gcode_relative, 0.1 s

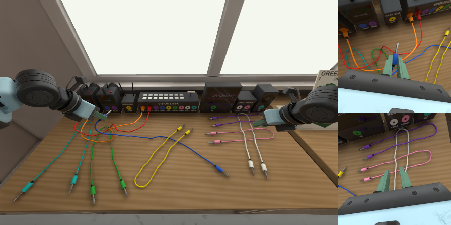R 489 -384 127, 42 1 -91, 1 -100 -1, 27. L 505 279 157, 38 -20 -90, -46 -89 0, 13. Base. Head 0 46. Camera 189 0 505, 70 0 -72, 0 -100 0

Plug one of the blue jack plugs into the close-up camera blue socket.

T2 G91 G1 X15.8 Y16.3 Z-14.2 A-0.2 B0.0 C5.4 S0.1
